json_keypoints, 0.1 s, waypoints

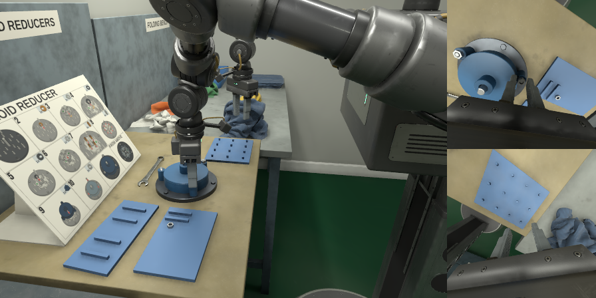R 430 -270 967, 0 0 -100, 73 -68 0, 42. L 502 81 908, 0 0 -100, -25 97 0, 22. Base. Camera 300 713 1306, 17 -89 -43, -98 -19 0
{"right": {"points": [430.4, -270.2, 1087.0, 407.6, -249.3, 967.1, 452.7, -291.2, 967.0]}, "left": {"points": [502.6, 81.1, 1027.6, 497.2, 101.2, 907.6, 507.7, 61.0, 907.6]}, "base": [0.0, 0.0, 0.000]}

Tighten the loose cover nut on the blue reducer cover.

{"right": {"points": [430.3, -269.8, 1087.0, 407.6, -249.1, 966.9, 453.0, -291.4, 967.1]}, "left": {"points": [502.8, 80.8, 1030.0, 486.7, 94.2, 910.1, 518.3, 68.1, 909.9]}, "base": [0.1, 0.0, 0.000]}
